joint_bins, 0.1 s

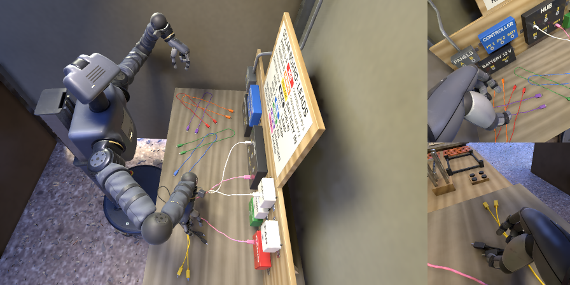R joints 106 57 -139 125 -114 108 45, 381 -436 59, 42 -50 -76, -77 -63 -1, 24, tips 15 20 124, 15 74 125, 6 43 74, -10 40 66, -22 39 59. L joints 67 70 -15 121 -78 102 -140, 387 285 363, -7 -25 -97, -96 27 0, 24, tips 15 -20 125, 16 -74 126, 6 -44 74, -10 -41 66, -21 -39 60. Torso joints 634. Base. Camera 371 -689 1116, 12 55 -83, 99 -15 5

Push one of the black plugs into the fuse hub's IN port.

128 128 128 128 128 128 127 65 128 128 128 128 128 128 128 128 128 128 128 128 128 128 128 129 128 128 128 128 128 129 65 128 128 128 128 128 128 128 128 128 128 128 128 128 128 128 128 128 128 128
